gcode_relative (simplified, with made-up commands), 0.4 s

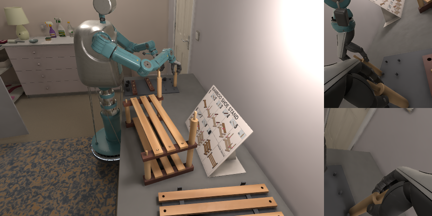R 591 8 130, 0 0 -100, 88 47 0, 19, tips 15 29 124, 21 64 125, 4 63 125. L 462 100 131, 0 0 -100, -72 69 0, 18, tips 15 -30 124, 22 -65 125, 4 -60 125. Base. Camera 242 -1452 767, 13 82 -55, 99 -15 0

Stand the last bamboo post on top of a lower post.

T1 G91 G1 X-0.1 Y0.2 Z66.7 A0.0 B0.0 C0.0 S4.9
T1 M100 (thumb) 0.1 1.2 0.1
T2 G91 G1 X0.3 Y-0.3 Z64.5 A0.0 B0.0 C0.0 S3.0
